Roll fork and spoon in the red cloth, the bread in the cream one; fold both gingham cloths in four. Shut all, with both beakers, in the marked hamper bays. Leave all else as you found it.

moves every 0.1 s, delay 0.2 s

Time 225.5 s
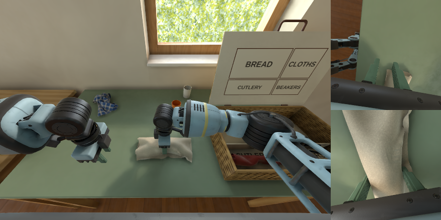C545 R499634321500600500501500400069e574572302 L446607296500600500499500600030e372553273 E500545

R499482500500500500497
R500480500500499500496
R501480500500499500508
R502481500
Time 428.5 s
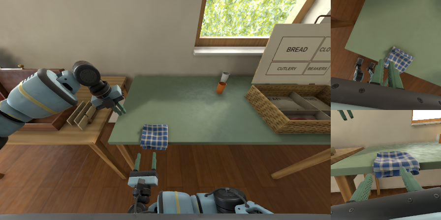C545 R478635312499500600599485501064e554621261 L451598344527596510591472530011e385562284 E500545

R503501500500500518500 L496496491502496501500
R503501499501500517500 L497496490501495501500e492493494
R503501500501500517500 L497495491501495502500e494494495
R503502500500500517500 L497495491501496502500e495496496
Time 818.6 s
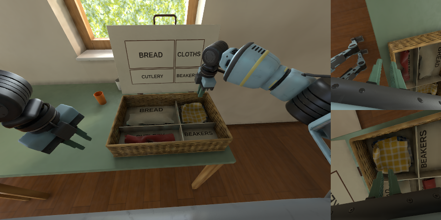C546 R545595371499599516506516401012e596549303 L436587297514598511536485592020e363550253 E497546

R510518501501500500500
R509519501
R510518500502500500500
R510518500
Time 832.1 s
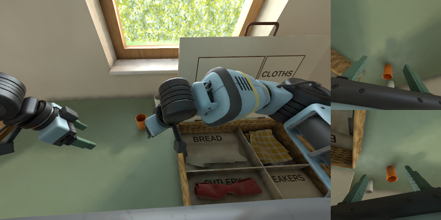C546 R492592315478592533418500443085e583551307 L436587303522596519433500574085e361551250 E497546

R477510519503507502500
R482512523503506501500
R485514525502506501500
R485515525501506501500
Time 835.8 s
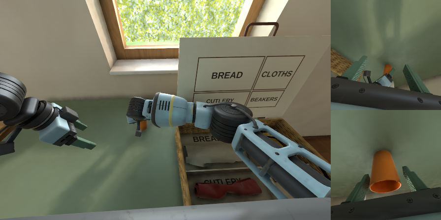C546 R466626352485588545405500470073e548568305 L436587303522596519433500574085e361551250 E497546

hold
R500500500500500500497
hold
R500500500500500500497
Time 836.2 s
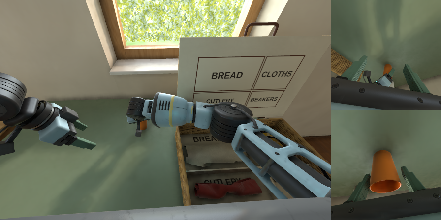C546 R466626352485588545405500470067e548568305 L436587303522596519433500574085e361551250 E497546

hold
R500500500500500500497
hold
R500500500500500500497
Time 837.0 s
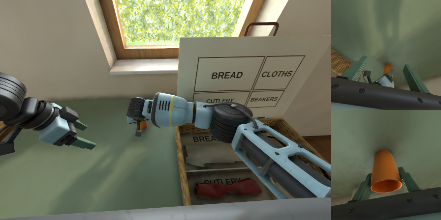C546 R466626352485588545405500470056e548568305 L436587303522596519433500574085e361551250 E497546

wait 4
R500498500
R501492498e502492503
R501485497
R503477495501499499500
R504472493
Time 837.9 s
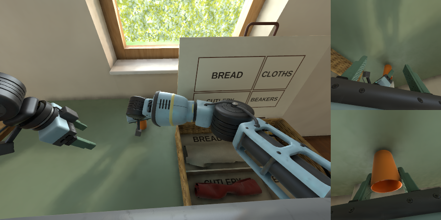C546 R466624352485588546405500470056e548567305 L436587303522596519433500574085e361551249 E497546

R509473488500496500500
R513476484500494500500
R516477483500493500500
R516478482500493500500e526487503
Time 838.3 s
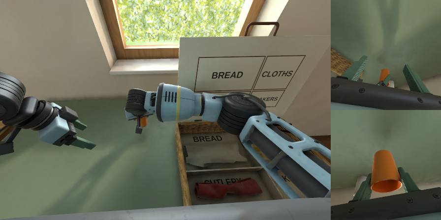C546 R469613347484588546406500466056e553562307 L436587303522596519433500574085e361551249 E497546

R515478482499493500500e524486502
R515478483499493500500e522487502
R515479483500493499500
R516479482500493499500 L501500501
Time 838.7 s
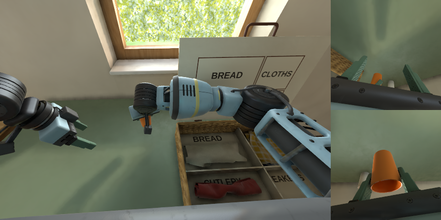C546 R475603340479588543410500456056e563557309 L436587303522596519433500574085e361551250 E497546

R518480482500492500500 L503500508501498500500
R521486483499490500500 L507503516502496499500
R523492484499489500500 L511505525503493498500
R525495484500489500500 L513506531503492498500
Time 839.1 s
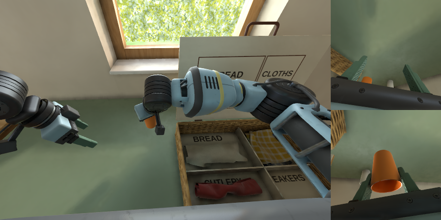C546 R483594332474588541416501446056e573552309 L437587305522595521432500573085e362551251 E497546

R527498483500488500500 L514506533503492498500
R527498483500487500500e535497489 L515505533504491497500
R527497483499487500500 L515505534504491497500
R526497483499488500500 L514506533504491498500
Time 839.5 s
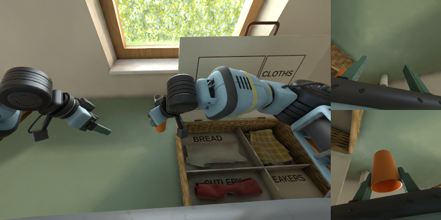C546 R494592325468588536427501432056e587551306 L443589318523594527424499565085e367554260 E497546

R527498483499488500500 L514506533504491498500
R527497483500488500500 L514505534505491497500e515503519
R527497483500488499500 L514505533505492497500
R527497482500487500500 L514505533504492498500
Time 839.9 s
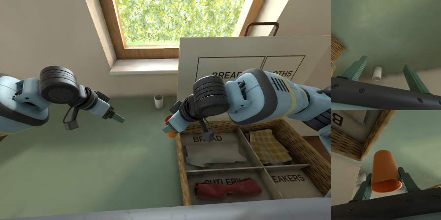C546 R506591318461588529440500420056e603551300 L449592333522591535416500554085e373557269 E497546

R527497482500487500500 L516507531503492498500
R527498483500488500500 L518508530503493499500
R527497483499488500500 L520508528502495499500
R527497484499488500500 L521509526502496499500
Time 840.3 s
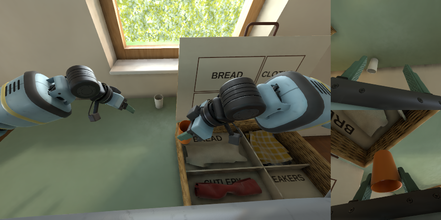C546 R518590310457588522457501410056e616551291 L456595347521588543410500543085e381559278 E497546

R523498486500490500500 L522510526502496500500
R516499489500493499500 L522510526501497500500
R508499494500496499500 L522509526501497500500
L521510526501496500500e528500516
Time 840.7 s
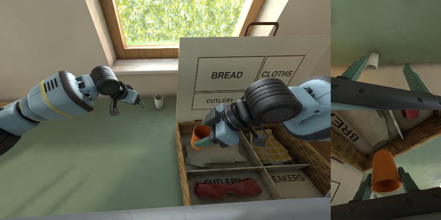C546 R528589304454588514471501404056e628551280 L465598358518587546407500537085e392561286 E497546

R500500500e502496499 L522509526502496500500
L522508526502496500500
L522508526501496500500
L522510525501497499500
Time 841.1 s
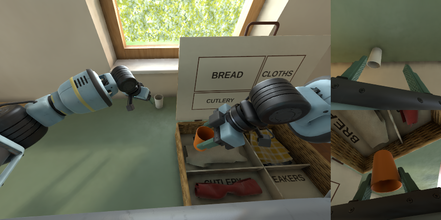C546 R530589303454588513474501404056e630550278 L475602370516586548405500532085e405562294 E497546

L522510526502497499500
L521509525502496500500
L518507520501497500500
L514505515501498500500
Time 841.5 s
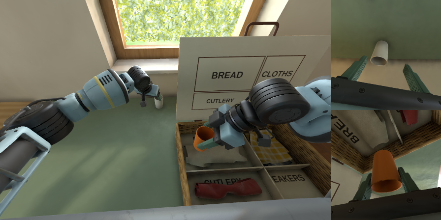C546 R530589303454588513474501404056e630550278 L483606380514586549404500528085e420563298 E497546

L506502509
L502500503
hold
hold
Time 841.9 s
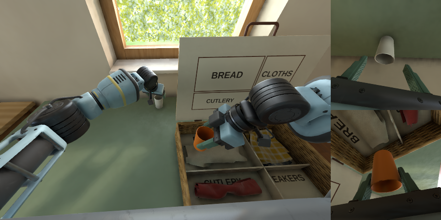C546 R530589303454588513474501404056e630550278 L489609387512585551403500524085e431564300 E497546

L501505503
L501509506
L502514509
L503516511
L504517511
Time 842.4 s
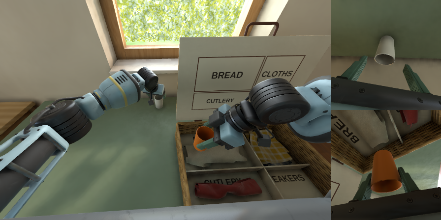C546 R530589303454588513474501404056e630550278 L489610388513585551403500525085e433564300 E497546

L504517512
L504517513
L504516512
L503513510
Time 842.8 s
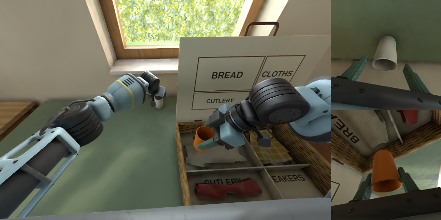C546 R530589303454588513474501404056e630550278 L491618393513585551403500524085e442566300 E497546

L502511507
hold
L500502501
L498500501500499500500
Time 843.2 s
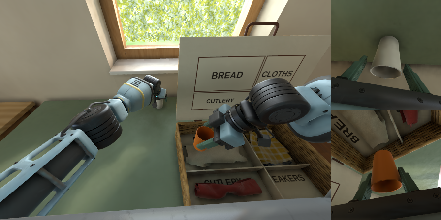C546 R530589303454588513474501404056e630550278 L492624397513585550403500525085e458565298 E497546

R500500500 L500500500
hold
L500500500500500500497
L500500500500500500496
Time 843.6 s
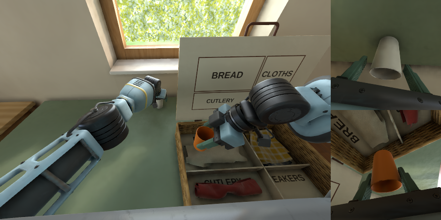C546 R530589303454588513474501404056e630550278 L492624397513585551403500524085e461564298 E497546

hold
L500500499500500501497
hold
L499500500500500500497
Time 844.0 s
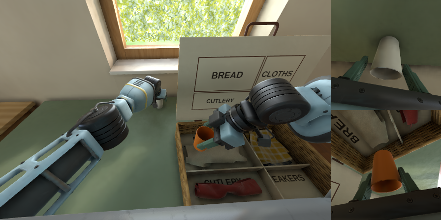C546 R530589303454588513474501404056e630550278 L493624397513585551403500524081e461564298 E497546

hold
L500500500500500500497
hold
L501500500500500500497
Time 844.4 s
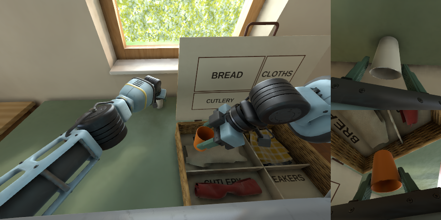C546 R530589303454588513474501404056e630550278 L492624397512585551403500524075e460565298 E497546

L500500500
L500500500500500500497
hold
L500500500500500500497
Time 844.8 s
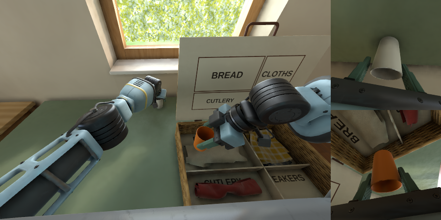C546 R530589303454588513474501404056e630550278 L493624397512585551403500524069e460565298 E497546

hold
L500500500500500500497
hold
L500500500500500500497
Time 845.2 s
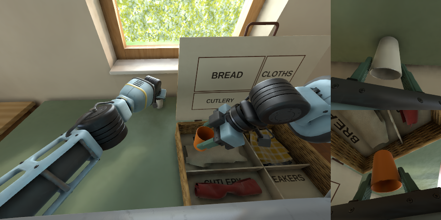C546 R530589303454588513474501404056e630550278 L492624397512585551403500524063e460565298 E497546

hold
L500500500500500500497
hold
hold
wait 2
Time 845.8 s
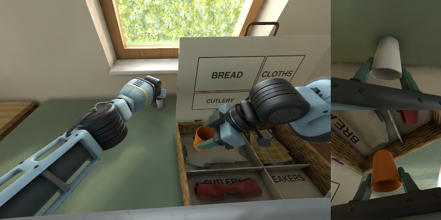C546 R530589303454588513474501404056e630550278 L492624397512585551403500524057e460565298 E497546

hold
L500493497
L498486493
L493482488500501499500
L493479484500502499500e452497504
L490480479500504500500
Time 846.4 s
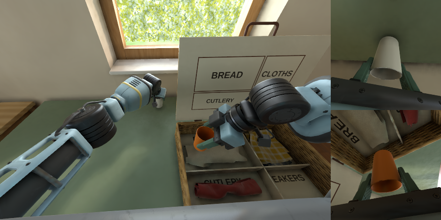C546 R530589303454588513474501404056e630550278 L492620395512585551403499524057e451566299 E497546

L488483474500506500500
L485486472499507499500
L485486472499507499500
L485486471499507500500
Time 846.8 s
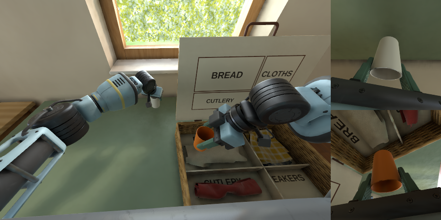C546 R530589303454588513474501404056e630550278 L487612385516585550405500530057e430566300 E497546

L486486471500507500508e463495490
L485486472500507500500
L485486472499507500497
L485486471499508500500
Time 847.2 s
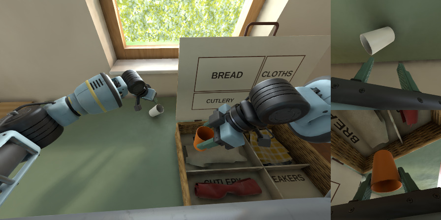C546 R530589303454588513474501404056e630550278 L480606373521585549408500540056e413565296 E497546

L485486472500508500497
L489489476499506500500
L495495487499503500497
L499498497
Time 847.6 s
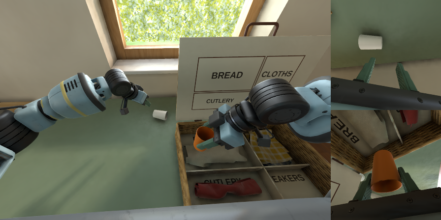C546 R530589303454588513474501404056e630550278 L474601361526585546413499549049e399563291 E497546

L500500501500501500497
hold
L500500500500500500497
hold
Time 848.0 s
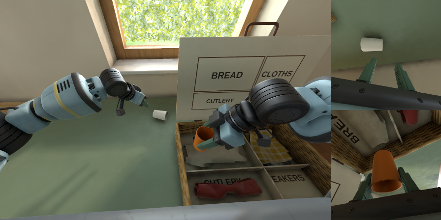C546 R530589303454588513474501404056e630550278 L473600359527585545414500552043e396563289 E497546

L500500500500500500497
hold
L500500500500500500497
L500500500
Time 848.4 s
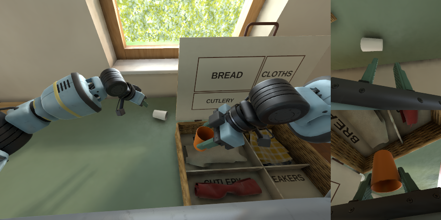C546 R530589303454588513474501404056e630550278 L473600359527585545414500551037e396563289 E497546

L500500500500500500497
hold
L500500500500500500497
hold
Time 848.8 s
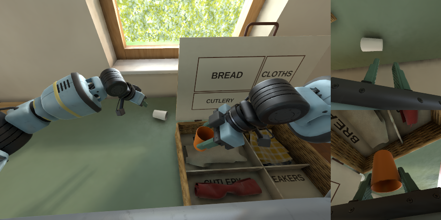C546 R530589303454588513474501404056e630550278 L473600359527585545414500551031e396563289 E497546

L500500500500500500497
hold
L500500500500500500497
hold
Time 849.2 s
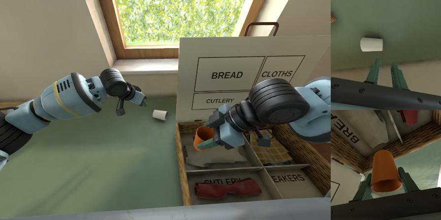C546 R530589303454588513474501404056e630550278 L473600359527585545414500551025e396563289 E497546

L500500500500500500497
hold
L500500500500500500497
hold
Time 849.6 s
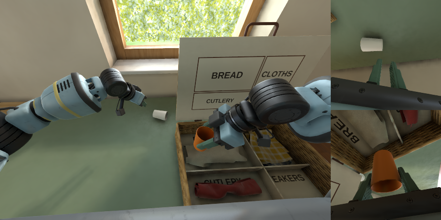C546 R530589303454588513474501404056e630550278 L473600359527585545414500551019e396563289 E497546

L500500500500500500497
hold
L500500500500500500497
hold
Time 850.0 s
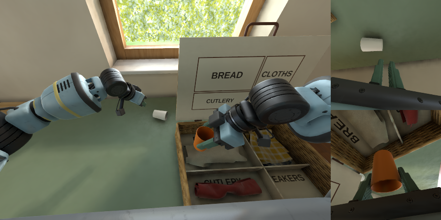C546 R530589303454588513474501404056e630550278 L473600359527585545414500551013e396563289 E497546

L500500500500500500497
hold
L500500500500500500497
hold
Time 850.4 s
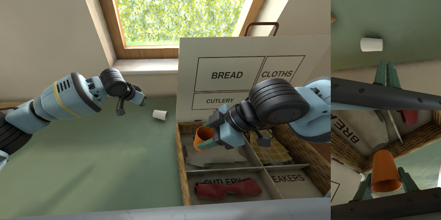C546 R530589303454588513474501404056e630550278 L473600359527585545414500551005e396563289 E497546

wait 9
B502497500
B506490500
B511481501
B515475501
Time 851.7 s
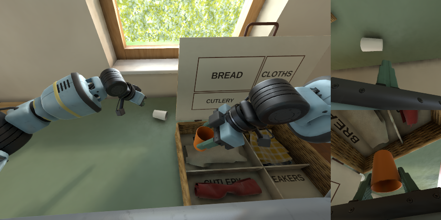C546 R530589303454588513474501404056e630550278 L473600359527585545414500551000e397563289 E497546

B516473501
B515475501
B511481501
B506490501
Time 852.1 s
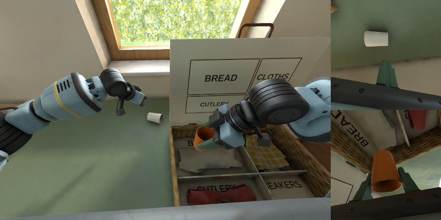C546 R530589303454588513474501404056e629550278 L473600359527585545414500552000e396563289 E497546

hold
hold
hold
hold
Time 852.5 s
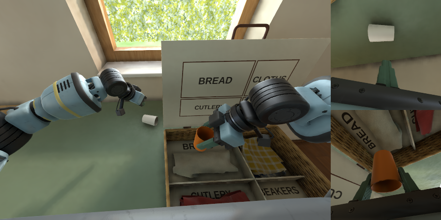C546 R529589303454588513474501404056e629550278 L473600359526585545414500551000e396563289 E497546

hold
hold
hold
L499500500498497500540
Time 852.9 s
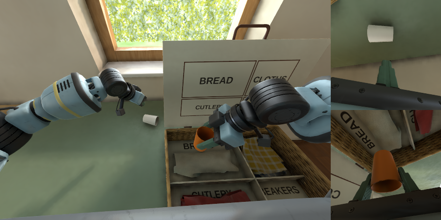C546 R530589303454588513474501404056e630550278 L473600359527585545414500551000e396563289 E497546

L498501501497493499540
L497502502495489499540
L496503502494486499540
L495502502493485499540
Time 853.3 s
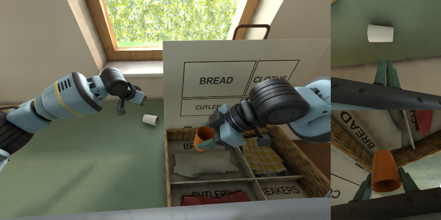C546 R530589303454588513474501404056e630550278 L473600359525586544412501547012e397563289 E497546

L495502502493485498540
L496502502493485498530
L496503502493485499500
L496503502493485499500
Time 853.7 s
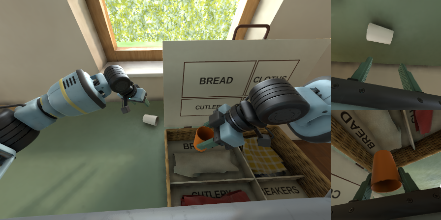C546 R530589303454588513474501404056e630550278 L471601360519590541405506530062e400563291 E497546

L496502501493485499500
L496502501493485498500
L496502502493485498500e508496504
L496503501493485499500
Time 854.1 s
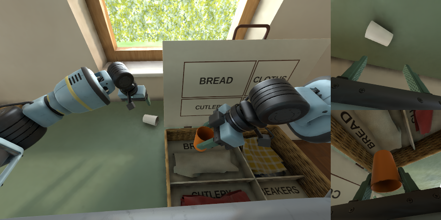C546 R530589303454588513474501404056e630550278 L469602361511594533401511504085e404563293 E497546

L497502501494485499500
L496503501493485499500
L496503501493485499500
L497502501493485498500
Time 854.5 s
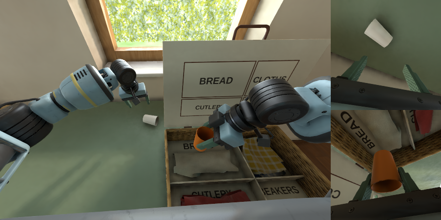C546 R530589303454588513474501404056e630550278 L467603361507596526403512480085e408562295 E497546

L497502501493485498500
L497502501493485499500
L497502501493485499500
L497502502494485499500
